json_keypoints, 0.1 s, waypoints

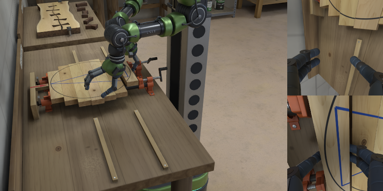R 204 -1 88, 16 -1 -99, 99 -2 16, 49, tips 0 -34 145, 12 33 146, -12 33 146. L 396 267 162, 67 -1 -74, -74 1 -67, 63, tips 0 40 145, 12 -40 146, -12 -40 147. Base. Camera 546 1368 799, -26 -81 -52, -95 31 -2
{"right": {"points": [185.0, 1.1, 206.2, 169.6, 0.0, 82.3, 238.2, -1.2, 93.2], "thumb": [0.0, -33.9, 145.2], "index": [11.5, 32.5, 146.3], "middle": [-11.5, 32.6, 146.3]}, "left": {"points": [315.5, 267.8, 250.9, 365.4, 267.3, 134.2, 426.9, 266.7, 190.1], "thumb": [0.0, 40.5, 145.3], "index": [11.5, -39.8, 146.4], "middle": [-11.5, -39.5, 146.7]}, "base": [0.0, 0.0, 0.000]}

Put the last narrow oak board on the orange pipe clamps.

{"right": {"points": [178.7, 0.7, 201.7, 170.4, -0.7, 78.8, 225.6, -1.7, 87.8], "thumb": [0.0, -9.2, 137.5], "index": [11.5, 12.0, 141.3], "middle": [-11.5, 12.1, 141.3]}, "left": {"points": [316.0, 267.7, 252.0, 364.6, 266.8, 134.6, 426.9, 266.4, 190.1], "thumb": [0.0, 40.7, 145.3], "index": [11.5, -40.7, 146.7], "middle": [-11.5, -39.3, 146.7]}, "base": [0.2, -0.3, 0.000]}
